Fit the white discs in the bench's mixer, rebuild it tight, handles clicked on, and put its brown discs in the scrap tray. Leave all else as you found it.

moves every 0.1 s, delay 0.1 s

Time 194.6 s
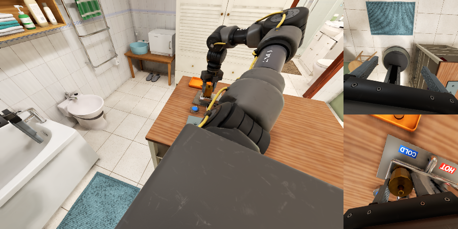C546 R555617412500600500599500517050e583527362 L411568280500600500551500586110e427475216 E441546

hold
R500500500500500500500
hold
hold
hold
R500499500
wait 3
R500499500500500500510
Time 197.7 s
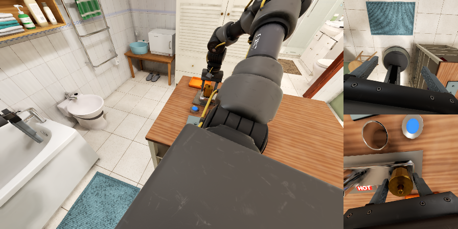C546 R555617412500600500400500506060e568509362 L411568280500600500551500586110e427475216 E441546

R500499500500441501500
R500500500500440500500
R500499500501441501500
R500500499500441500500
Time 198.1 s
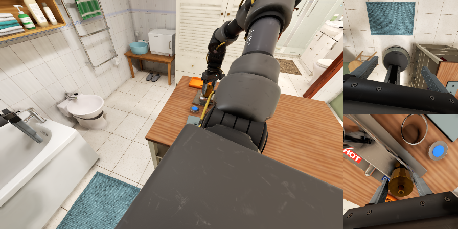C546 R554617412500600500427500432060e562505362 L411568280500600500551500586110e427475216 E441546

R500499500500441500500
R500500500500441500500
R500499500500441501500
R500500499500441501500
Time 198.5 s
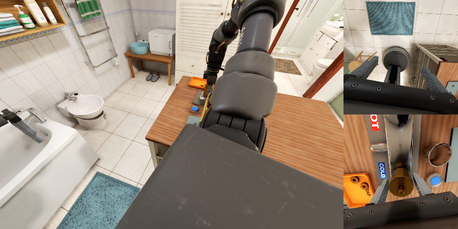C546 R554617412500600500498500400060e555502363 L411568280500600500551500586110e427475216 E441546

R501499499500441500500
R500499500500454500500
R500499500500476500500
hold
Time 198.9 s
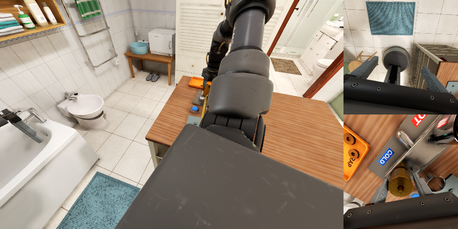C546 R555617412500600500563500422060e550501364 L411568280500600500551500586110e427475216 E441546

hold
R500500500500501500460
R500500500500500500460
R500500500500500500460
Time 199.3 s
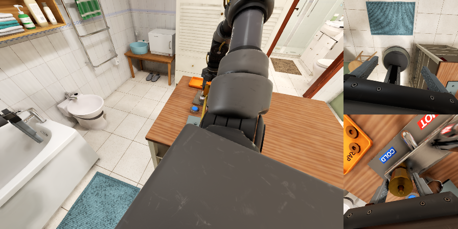C546 R554617412500600500564500423060e550501364 L411568280500600500551500586110e427475216 E441546

R500500500500500500460
R500500500500501500490
R500500500500515500490
R500500500500537500490
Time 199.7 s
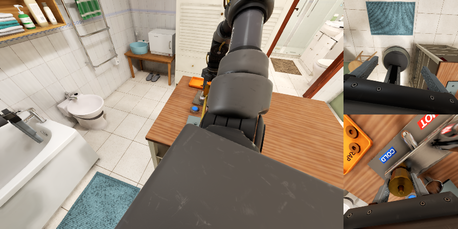C546 R555617412500600500563500422051e550501364 L411568280500600500551500586110e427475216 E441546

R500500500500554500500
R500500500500560500500
R500500500500561500500
R499500500500562500500
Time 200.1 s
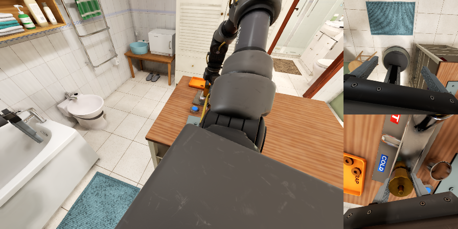C546 R555617412500600500497500400051e558503363 L411568280500600500551500586110e427475216 E441546

R499500500500561500500
R499500500500562500500
R500500501500562500500e514508499
R500500501500562500500
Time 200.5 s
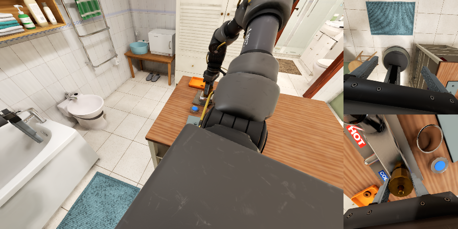C546 R554617412500600500423500436051e565506362 L411568280500600500551500586110e427475216 E441546

R500500501500561500500
R500500501500561500500
R500500501500561500500
R500500501500562500500
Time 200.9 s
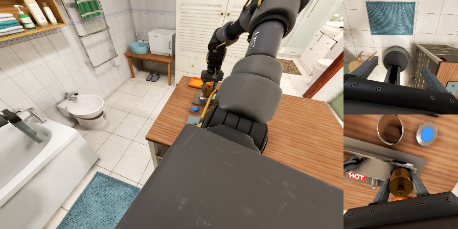C546 R554617412500600500401500513051e571511362 L411568280500600500551500586110e427475216 E441546

R500500501500562500500
R500500501500561500500
R501500501500562500500
R501500501500562500500
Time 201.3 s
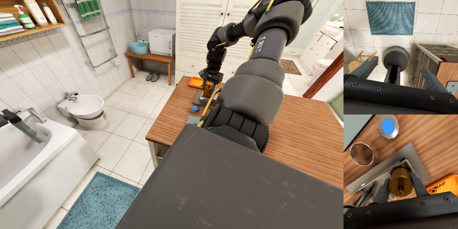C546 R554617412500600500443500582051e576516361 L411568280500600500551500586110e427475216 E441546

R501500501500561500500
R501500500500561500500
R501500500500562500500
R501500500500562500500
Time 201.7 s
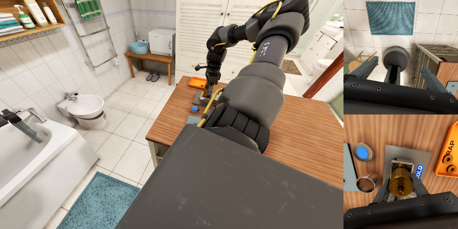C546 R554618412500600500523500597051e580522361 L411568280500600500551500586110e427475216 E441546

R501500500500561500500
R501500500500561500500
R500500500500562500500
R500500499500561500500
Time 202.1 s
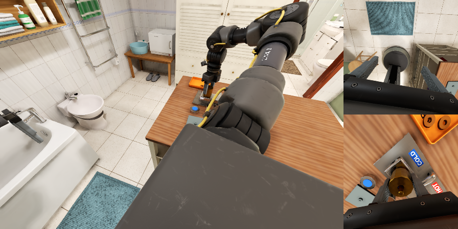C546 R555618412500600500588500548051e583527362 L411568280500600500551500586110e427475216 E441546

R500500499500547500500
R500499499500525500500
hold
hold
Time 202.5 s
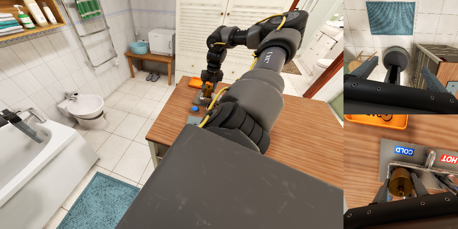C546 R554618412500600500600500497051e583529362 L411568280500600500551500586110e427475216 E441546

R500499499500500500510
R500499499500500500509
hold
hold
R500500500
